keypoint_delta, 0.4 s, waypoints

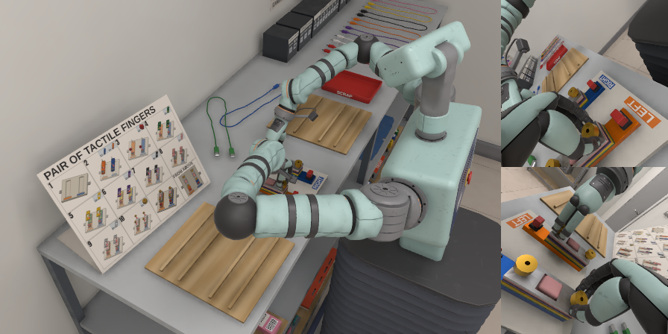R 86 930 1075, 1 100 2, -68 2 -73, 16, tips 11 25 104, 18 53 105, 3 53 105. L 105 931 942, -1 100 -1, -46 -2 -89, 16, tips 13 -25 104, 18 -55 105, 3 -53 104. Base. Camera 1847, 1 68 74, 100 -1 0

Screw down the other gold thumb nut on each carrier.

R499500498497500471503499523t503509498i500493498m500499500 L499499500498501528505500475t500494498i500507498m500501500 B500500500
